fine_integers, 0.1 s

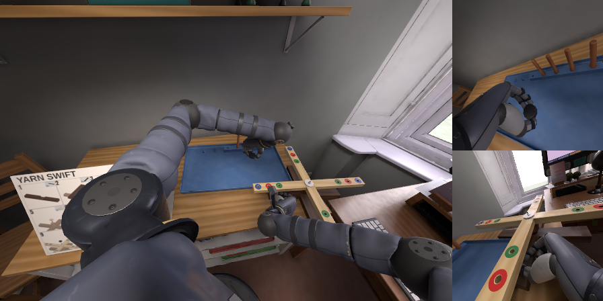R 522 147 34, 55 58 -60, 74 -68 1, 1, tips 19 34 124, 17 56 124, 6 44 73, -10 41 65, -21 39 58. L 534 327 140, 0 0 -100, -6 -100 0, 25, tips 15 -26 124, 24 -66 126, 6 -66 125, -10 -43 56, -22 -41 51. Base. Head 46 44. Camera 104 59 638, 50 52 -69, 72 -69 0
52172,14694,3361,-23176,-10277,-11692,111,1872,3372,12364,1712,5602,12388,647,4365,7297,-965,4076,6509,-2134,3907,5825,53356,32698,14028,-31396,943,39,2517,1509,-2595,12425,2412,-6616,12569,603,-6607,12512,-996,-4261,5603,-2170,-4147,5069,0,0,0,8027,7633

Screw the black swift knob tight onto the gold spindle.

52013,14685,2205,-23294,-10300,-11365,558,1532,3217,12422,1502,6131,12546,647,4366,7264,-967,4078,6527,-2083,3906,5797,55294,27651,14511,-31344,2038,40,1032,1714,-4308,12026,2244,-5512,12266,564,-6017,12313,-1007,-4282,5578,-2132,-4148,5066,0,4,-1,8023,7635
